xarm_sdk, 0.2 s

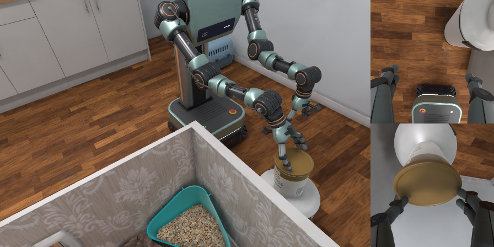R 762 -153 570, 52 20 -83, -29 96 5, 96, tips 0 -57 146, 12 56 147, -12 56 147. L 608 64 511, 0 0 -100, 0 -100 0, 126, tips 0 75 145, 12 -74 147, -12 -74 147. Camera 1055 -756 1277, -65 36 -66, 55 83 -9
right.set_servo_cartesian([762.0, -153.3, 570.5, 176.4, 33.5, -165.1])
right.set_gripper_position(646)
right.move_thumb(0.0, -56.8, 145.7)
right.move_index(11.5, 56.2, 146.7)
right.move_middle(-11.5, 56.1, 147.1)
left.set_servo_cartesian([608.0, 64.1, 511.2, -180.0, 0.0, 0.0])
left.set_gripper_position(850)
left.move_thumb(0.0, 75.2, 145.4)
left.move_index(11.5, -74.1, 146.5)
left.move_middle(-11.5, -74.1, 146.5)

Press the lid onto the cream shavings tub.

right.set_servo_cartesian([758.1, -154.3, 545.4, 176.3, 32.7, -165.2])
right.set_gripper_position(659)
right.move_thumb(0.0, -58.2, 145.6)
right.move_index(11.5, 57.1, 146.7)
right.move_middle(-11.5, 57.2, 146.9)
left.set_servo_cartesian([608.2, 64.2, 510.8, -179.9, 0.1, 0.1])
